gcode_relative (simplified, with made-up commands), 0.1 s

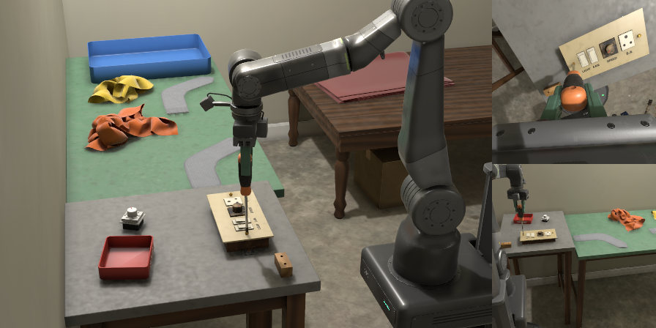R 452 -128 214, 1 0 -100, -32 -95 -1, 31. Base. Camera 758 1290 960, -19 -87 -45, -98 22 -1

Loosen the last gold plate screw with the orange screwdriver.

G91 G1 X0.5 Y0.2 Z0.0 A0.0 B-0.1 C12.7 S21.6
